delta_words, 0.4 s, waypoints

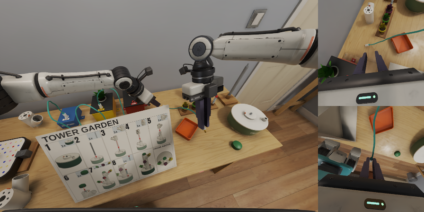R 167 369 235, 18 90 -39, 91 0 42, 12. L -20 448 420, 41 84 36, 66 0 -75, 31. Base. Head 0 49. Camera 581, 0 75 66, 100 0 0

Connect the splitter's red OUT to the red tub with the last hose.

R left 5 up 58 away 48 tipaway 15 ccw 10 tipleft 8 close 12 L right 11 down 21 away 6 B500500500
